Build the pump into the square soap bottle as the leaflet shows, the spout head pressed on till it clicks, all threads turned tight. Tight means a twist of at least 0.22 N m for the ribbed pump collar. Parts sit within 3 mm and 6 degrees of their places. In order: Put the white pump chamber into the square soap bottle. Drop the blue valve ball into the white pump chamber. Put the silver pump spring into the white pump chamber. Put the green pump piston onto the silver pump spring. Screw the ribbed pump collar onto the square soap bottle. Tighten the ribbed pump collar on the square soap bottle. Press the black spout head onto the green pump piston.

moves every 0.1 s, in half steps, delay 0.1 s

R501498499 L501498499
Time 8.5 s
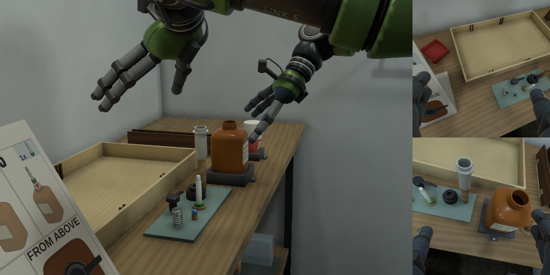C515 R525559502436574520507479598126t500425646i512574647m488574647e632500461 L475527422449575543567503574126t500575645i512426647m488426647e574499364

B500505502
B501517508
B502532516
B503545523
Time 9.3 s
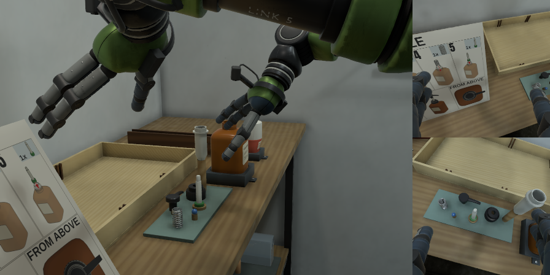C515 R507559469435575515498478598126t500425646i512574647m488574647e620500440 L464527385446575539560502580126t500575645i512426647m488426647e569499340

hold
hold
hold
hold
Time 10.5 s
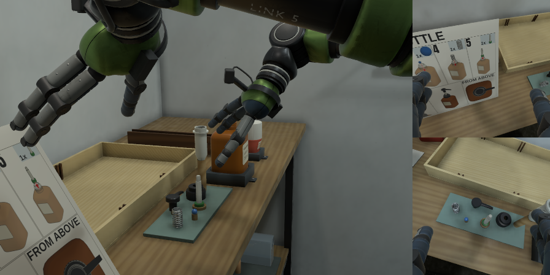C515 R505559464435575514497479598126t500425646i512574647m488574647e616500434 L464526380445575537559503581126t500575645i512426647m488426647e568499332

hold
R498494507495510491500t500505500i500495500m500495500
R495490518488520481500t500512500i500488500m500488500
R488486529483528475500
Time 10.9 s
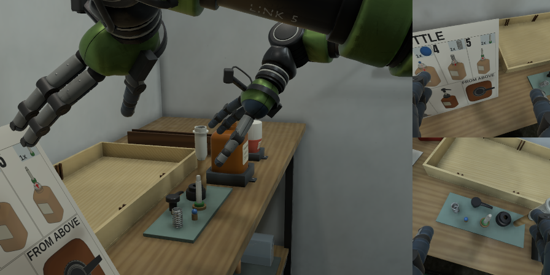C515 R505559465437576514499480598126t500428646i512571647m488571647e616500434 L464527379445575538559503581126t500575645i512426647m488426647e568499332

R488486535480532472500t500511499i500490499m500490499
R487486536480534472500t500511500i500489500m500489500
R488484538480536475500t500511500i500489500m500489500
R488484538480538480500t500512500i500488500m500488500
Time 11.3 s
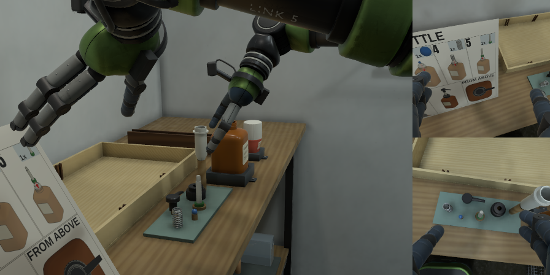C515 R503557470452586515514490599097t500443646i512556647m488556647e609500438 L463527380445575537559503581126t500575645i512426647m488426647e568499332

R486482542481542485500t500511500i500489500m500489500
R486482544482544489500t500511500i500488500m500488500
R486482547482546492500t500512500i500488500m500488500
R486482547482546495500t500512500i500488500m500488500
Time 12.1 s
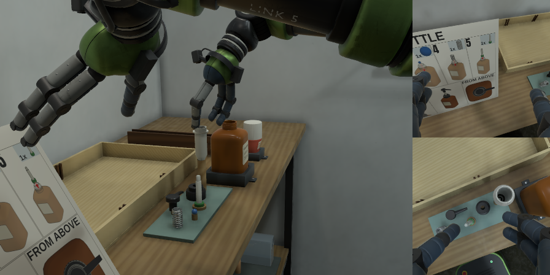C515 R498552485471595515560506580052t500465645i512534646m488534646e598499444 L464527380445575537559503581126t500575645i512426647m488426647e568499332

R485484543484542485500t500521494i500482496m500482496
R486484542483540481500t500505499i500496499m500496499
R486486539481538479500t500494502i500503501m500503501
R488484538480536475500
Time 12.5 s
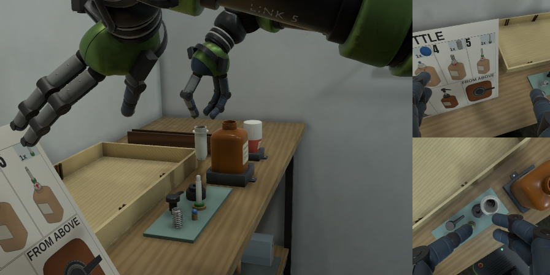C515 R496549493483598511577507563027t500479642i512523645m488523645e592497449 L464527380445575537559503581126t500575645i512426647m488426647e568499332

R490488533480534475500
R491500526484526479500
R496512517490516485500
R498514507495508491500i500501500m500501500
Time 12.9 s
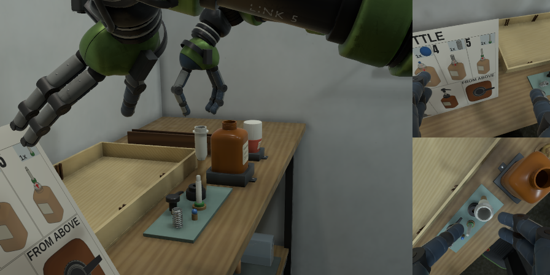C515 R494549498498600502588501547045t500468646i512530647m488530647e583494456 L463527380445575537559503581126t500575645i512426647m488426647e568499332

R501508501
hold
hold
hold
hold
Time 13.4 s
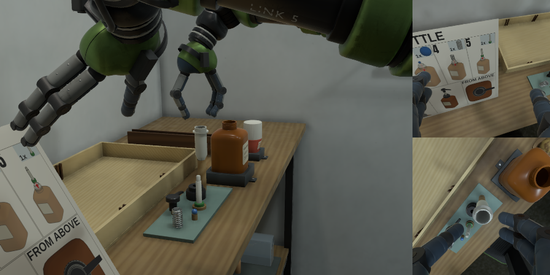C515 R494550498500600500589500545046t500468646i512531647m488531647e581493457 L464526380445575537559503581126t500575645i512426647m488426647e568499332

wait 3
R503518500
R503538500
R503554500
R503554500499500501500
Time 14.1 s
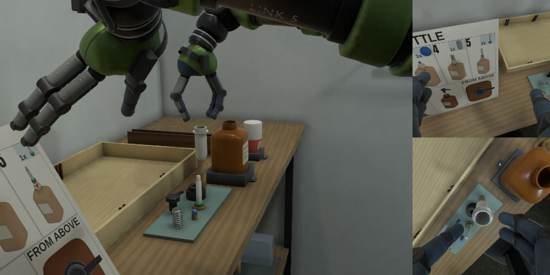C515 R494553499500600500589499546046t500468646i512531647m488531647e581493457 L464526380445575537559503581126t500575645i512426647m488426647e568499332

R503550500
R501542499
R501526499
R501512499
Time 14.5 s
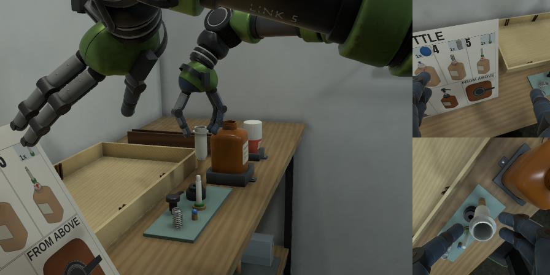C515 R494562499500600499589500546046t500468646i512531647m488531647e580492458 L464527380445575537559503581126t500575645i512426647m488426647e568499332

hold
Rt500504500i500496500m500496500
Rt500505500i500495500m500495500
Rt500505500
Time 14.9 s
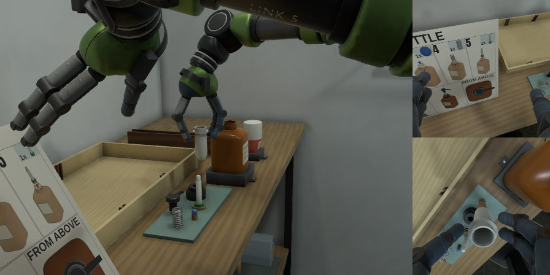C515 R494563499500600500589500546043t500469646i512529647m488529647e580492458 L464526380445575537559503581126t500575645i512426647m488426647e568499332

Rt500505500i500495500m500495500
Rt500505500i500495500m500495500
Rt500505500i500495500m500495500
Rt500505500i500495500m500495500
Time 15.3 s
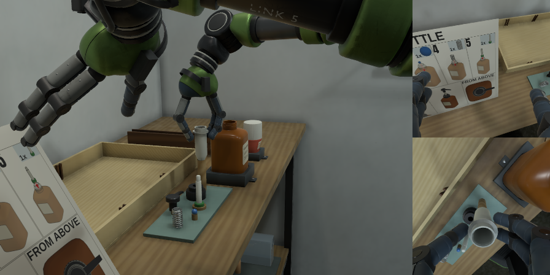C515 R494563499500600500589500546031t500476646i512524647m488524647e580492458 L464527380445575537559503581126t500575645i512426647m488426647e568499332

Rt500505500i500495500m500495500
Rt500505500i500495500m500495500
Rt500505500i500495500m500495500
Rt500501500i500499500m500499500
Rt500504498i500497499m500498499
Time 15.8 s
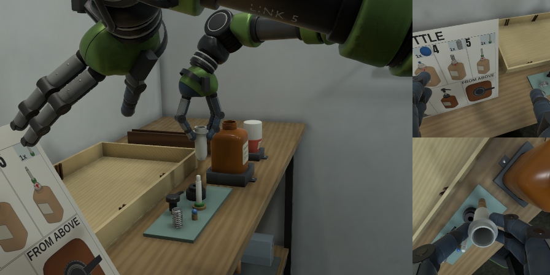C515 R494563499500600500589500546021t500481646i512519647m488519647e580492458 L464526380445575537559503581126t500575645i512426647m488426647e568499332

Rt500507497i500495498m500495498
hold
Ri500494498
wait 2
R501470499
R501442499
R501410499
R504394499501500501500
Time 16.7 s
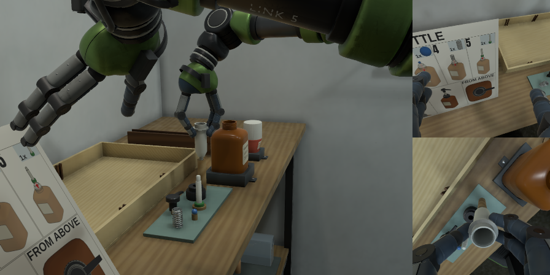C515 R494560499500600500589500546019t500482645i512518647m488518646e580493458 L463527380445575537559503581126t500575645i512426647m488426647e568499332

R506392500504500504500
R510398505506500510500
R520414517511502522500
R531424529517504531500
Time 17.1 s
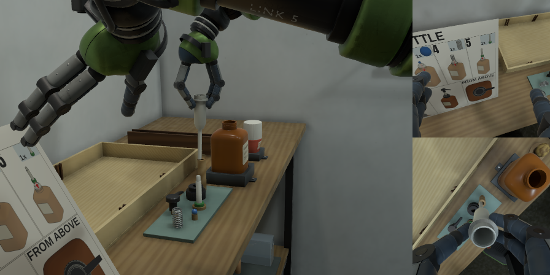C515 R494543499497600502589501546019t500482645i512518647m488518646e582494457 L464526380445575537559503581126t500575645i512426647m488426647e568499332

R544430544517504528500
R550426557514504519500
R554424567507504505500
R554428570499504493500
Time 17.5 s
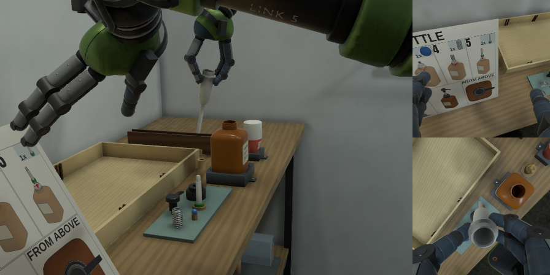C515 R500531506483598511589511544019t500482645i512518647m488518646e590496454 L464526379445575538559503581126t500575645i512426647m488426647e568499332

R550452568488504481500
R544482562480504472500
R537510548480504472500
R528522534484502476500
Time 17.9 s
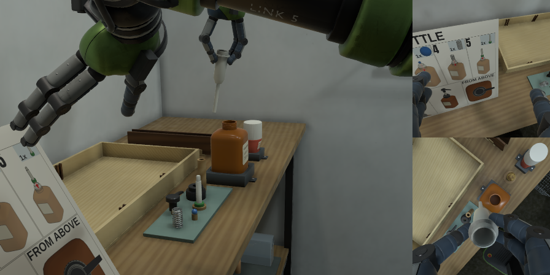C515 R508522517490599507591506542019t500482645i512518647m488518646e587494461 L463526380445575538559503581126t500575645i512426647m488426647e568499332

R517518517491502487500
hold
hold
R501498499
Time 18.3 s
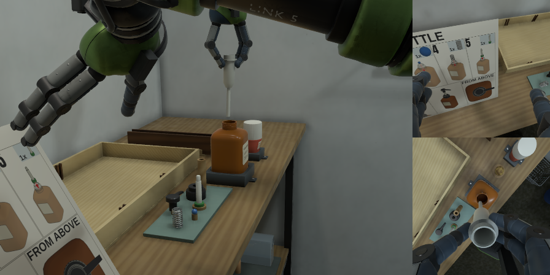C515 R512525521500600500591500541019t500482645i512518647m488518646e584491466 L464526380445575537559503581126t500575645i512426647m488426647e568499332

hold
hold
R500522503502500496500
R497546505505500493500
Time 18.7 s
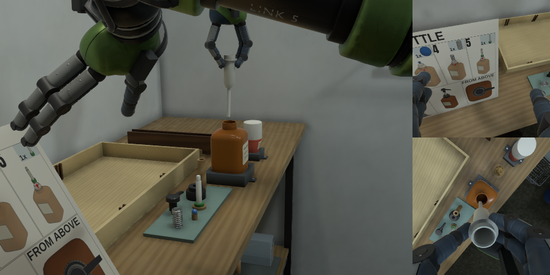C515 R511525522500600500591500540019t500482645i512518647m488518646e584491466 L464526380445575537559503581126t500575645i512426647m488426647e568499332

R498576504
R499590501
R501590499501500499500
R503580497
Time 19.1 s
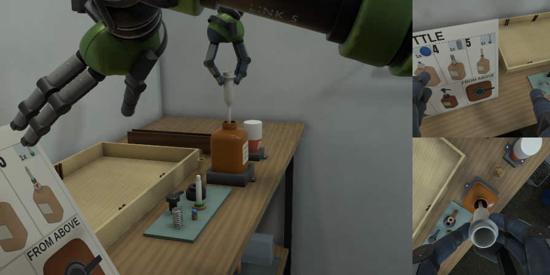C515 R511538523503600501591496540019t500482645i512518647m488518646e583491466 L464527380445575537559503581126t500575645i512426647m488426647e568499332

R503568497
R503562497500500500500
R501558499
R501556499
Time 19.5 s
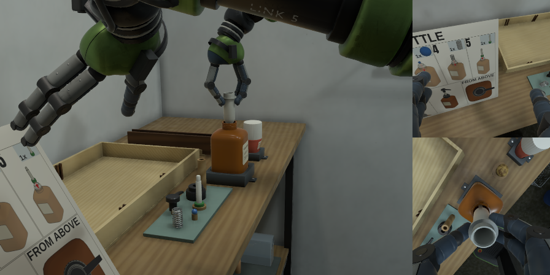C515 R511550522504600501591496540019t500482645i512518647m488518646e584492465 L464526380445575537559503581126t500575645i512426647m488426647e568499332

R501548499
R501536499t500504499i500495499m500496499
R503522497t500501500i500498500m500499500
R501512499t500499500i500501500m500501500
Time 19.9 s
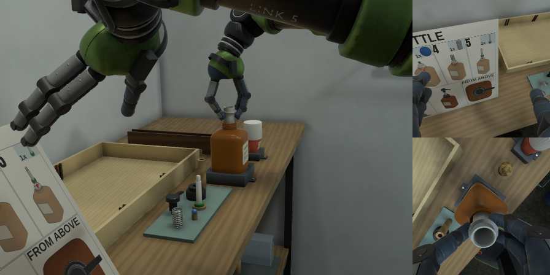C515 R511558523504600501591496540019t500482645i512518647m488518646e584491466 L464527380445575537559503581126t500575645i512426647m488426647e568499332

R503506497t500498500i500502500m500502500
R501506499t500497500i500504500m500504500
Rt500496500i500505500m500505500
Rt500491500i500508500m500509500
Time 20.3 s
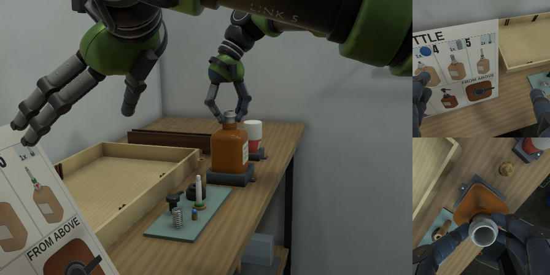C515 R511559522504600501591496540025t500479645i512521647m488521647e583491466 L464526380445575537559503581126t500575645i512426647m488426647e568499332

Rt500491500m500507500
hold
Rt500497500
hold
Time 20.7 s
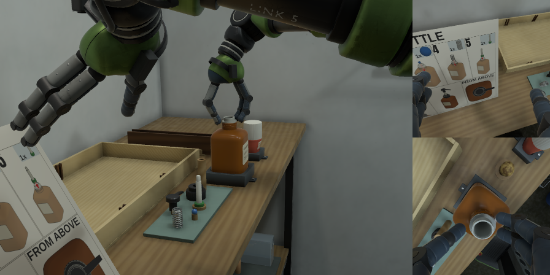C515 R511560523504600501591496540041t500470645i512528647m488528647e583491466 L464526380445575537559503581126t500575645i512426647m488426647e568499332

hold
hold
hold
R502476496501500501500t500504500i500495500m500495500
R501456492504498504500t500512500i500489500m500488500
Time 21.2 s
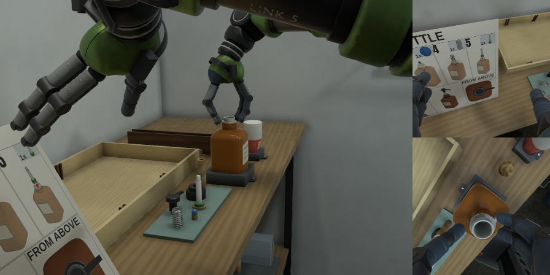C515 R511560523504600501591496540042t500470645i512528647m488529647e583491466 L464526380445575537559503581126t500575645i512426647m488426647e568499332

R497446473509492513500t500503499i500497499m500497499
R496454453514486522500t500502500i500497500m500497500
R494466436518480529500t500502500i500498500m500499500
R490476426521478532500t500505499i500496499m500496499
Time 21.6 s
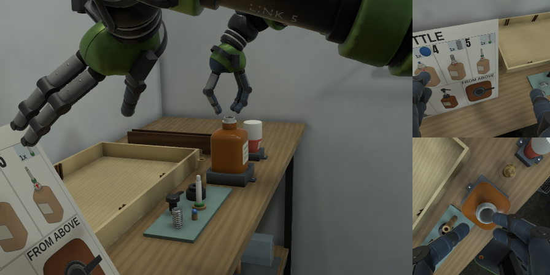C515 R510552518496600507589501545030t500476645i512522647m488522646e587494461 L464527380445575537559503581126t500575645i512426647m488426647e568499332

R487494416521474532500t500502500i500497500m500497500
R484514407519472531500m500499500
R479536395516468524500t500502500i500497500m500498500
R478550388512466516500t500502500i500498500m500497500
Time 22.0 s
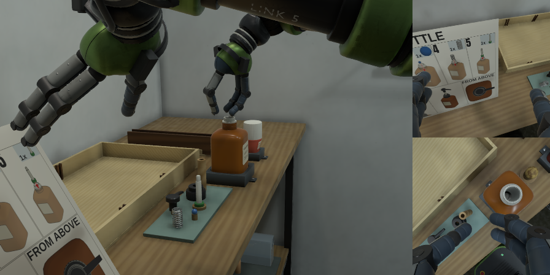C515 R507551505476596516581510558024t500479645i512519647m488520646e597498449 L464526379445575537559503581126t500575645i512426647m488426647e568499332

R476558382508464509500t500501500m500499500
R476560380504462504500t500504499i500496499m500496499
R473562379503462500500t500500501i500499500m500499500
R475564381500462497500t500503499i500497499m500497499
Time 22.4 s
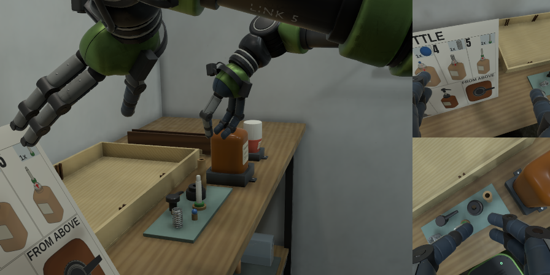C515 R503561486468594515567511574018t500481645i512516646m488517646e603500442 L464526380445575537559503581126t500575645i512426647m488426647e568499332

R474566384502462496500t500499500i500501500m500501500
R476570388500462494500t500500501m500501501
R479574401503464497500t500500501i500502501
R485576420503468500500
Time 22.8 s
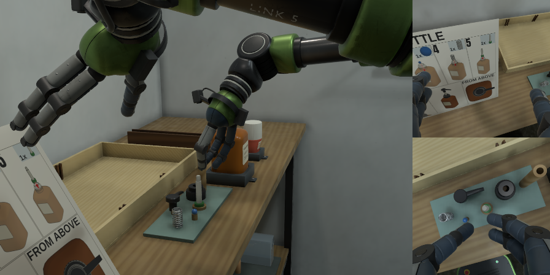C515 R498572467468594509550508586018t500481645i512516646m488517646e601499441 L464526380445575537559503581126t500575645i512426647m488426647e568499332

R492566449503476503500
R496554471
R501534489
hold
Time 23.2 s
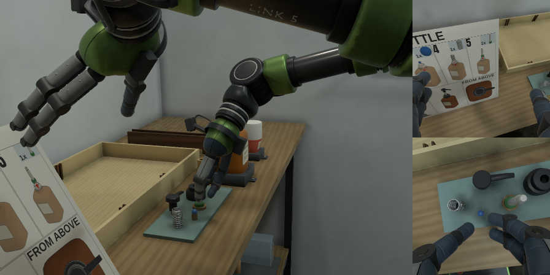C515 R496583458467594507538507592018t500482646i512517647m488517647e597499442 L463527379445575537559503581126t500575645i512426647m488426647e568499332

hold
hold
hold
R497512500
R491524502
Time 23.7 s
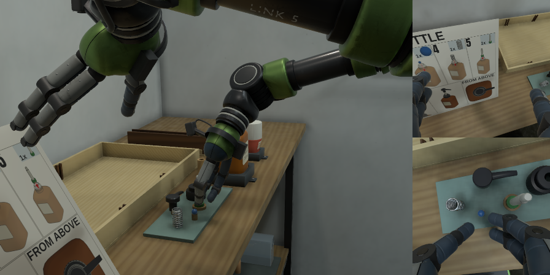C515 R496585458466594506538507592018t500482646i512517647m488517647e596499442 L464526379445575538559503581126t500575645i512426647m488426647e568499332

R489534502
R487534503
R491530502
R491524502
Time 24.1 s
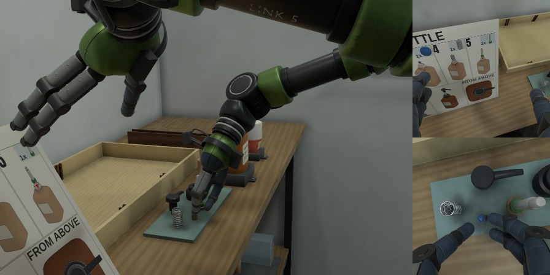C515 R494590458467594506538507592018t500482646i512517647m488517647e592498444 L463527379445575537559503581126t500575645i512426647m488426647e568499332

R496516501
hold
hold
Rt500504500i500495500m500495500
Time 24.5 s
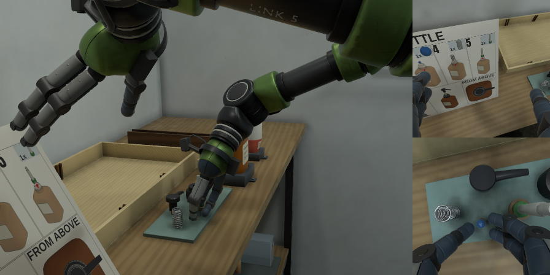C515 R493593458466594506538507592018t500482646i512517647m488517647e588497445 L464526379445575537559503581126t500575645i512426647m488426647e568499332

Rt500505500i500494500
Rt500505500m500494500
Rt500505500i500494500m500494500
Rt500505500i500494500m500494500
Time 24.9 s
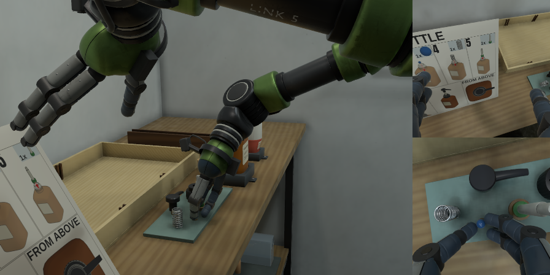C515 R493593459466594506538507592009t500487646i512512647m488513647e588497445 L464527380445575538559503581126t500575645i512426647m488426647e568499332

Rt500501500i500499500m500494500
Rt500500499m500494499
Rt500504498i500495498m500498499
Rt500506498i500494498m500498499
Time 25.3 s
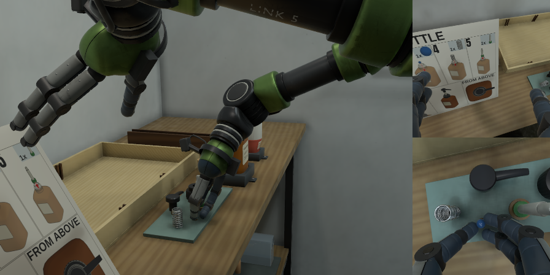C515 R493593458466594506538507592005t500487646i512512648m488506647e588497445 L464526379445575538559503581126t500575645i512426647m488426647e568499332

hold
Ri500494498m500500499
hold
hold
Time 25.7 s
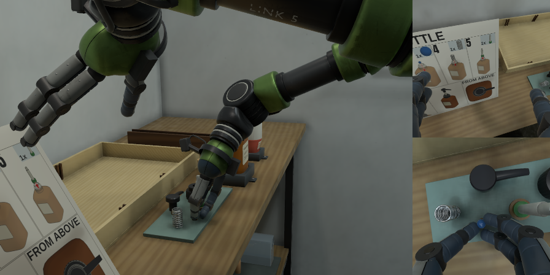C515 R493593458466594506538507592002t500489645i512511648m488505646e588497445 L463526379445575538559503581126t500575645i512426647m488426647e568499332

R503474500
R504446504499502501500
R509414519499512501500
R516398539496522501500
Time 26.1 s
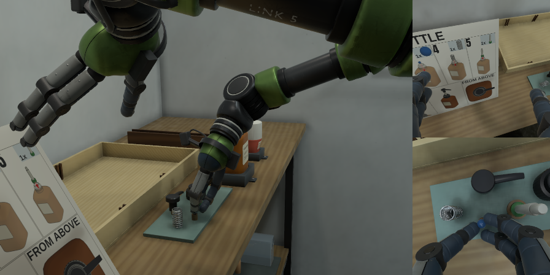C515 R493588459466594506538508592002t500489645i512511648m488506645e590498444 L463527380445575538559503581126t500575645i512426647m488426647e568499332

R526394560494530502500
R532398576494534502500
R536406589496536504500
R537412596497538503500
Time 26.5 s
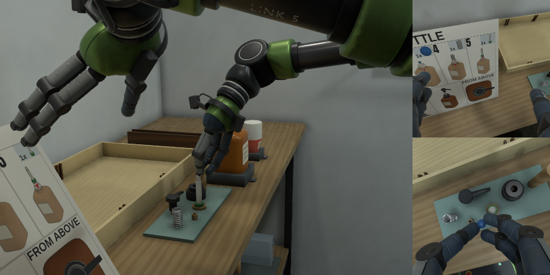C515 R497571469466594509553511584002t500489645i512511648m488506645e600499442 L464526379445575538559503581126t500575645i512426647m488426647e568499332

R539418602497538503500
R541424603497538500500
R543428606497538500500
R544434610499538499500
